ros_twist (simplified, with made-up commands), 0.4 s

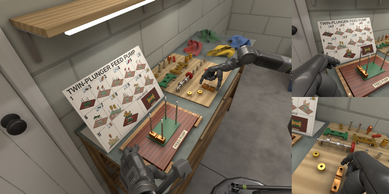R 345 -418 38, 20 38 -90, 88 -47 0, 56, tips 15 -2 125, 15 95 126, 6 43 74, -10 40 66, -21 39 59. L 518 138 152, -13 -60 -79, -89 43 -18, 96, tips 15 12 123, 21 -106 124, 4 -106 125, -13 -107 122, -28 -104 102. Base. Camera 426 362 610, 26 -71 -65, -96 -28 -8

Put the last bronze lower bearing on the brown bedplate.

right_twist: {linear: {x: -0.001, y: 0.002, z: -0.009}, angular: {x: 0.00, y: 0.00, z: 0.00}}
right_gripper: {position: 0.053}
right_thumb: {thumb_x: 0.000, thumb_y: 0.005, thumb_z: 0.000}
right_index: {index_x: 0.000, index_y: -0.008, index_z: 0.000}
right_middle: {middle_x: 0.000, middle_y: 0.000, middle_z: 0.000}
right_ring: {ring_x: 0.000, ring_y: 0.000, ring_z: 0.000}
right_little: {little_x: 0.000, little_y: 0.000, little_z: 0.000}
left_twist: {linear: {x: -0.001, y: 0.000, z: 0.000}, angular: {x: 0.00, y: 0.00, z: 0.00}}
left_gripper: {position: 0.096}
left_thumb: {thumb_x: 0.000, thumb_y: 0.000, thumb_z: 0.000}
left_index: {index_x: 0.000, index_y: 0.000, index_z: 0.000}
left_middle: {middle_x: 0.000, middle_y: 0.000, middle_z: 0.000}
left_ring: {ring_x: 0.000, ring_y: 0.000, ring_z: 0.000}
left_little: {little_x: 0.000, little_y: 0.000, little_z: 0.000}
cmd_vel: {linear: {x: 0.000, y: 0.000}, angular: {z: 0.000}}
